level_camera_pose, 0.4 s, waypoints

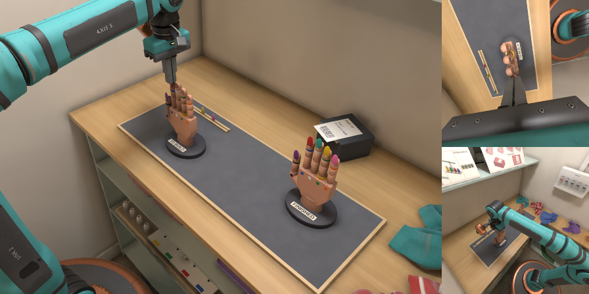R -135 523 879, 0 100 0, -72 0 -69, 1. Camera 1604, 0 66 75, 100 0 0
R466631470500600500428500431001

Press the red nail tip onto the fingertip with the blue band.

R466631470500600500428500431013
